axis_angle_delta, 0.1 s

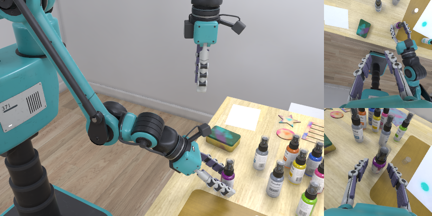R 778 52 901, 68 36 -64, 48 -88 0, 60. L 658 141 1124, 0 0 -100, 47 -88 0, 42. Camera 897 -516 1478, -40 74 -54, 88 47 0

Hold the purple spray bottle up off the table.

right position: 0.0 0.0 0.0; gripper: 2.0
left position: 0.0 0.0 0.0
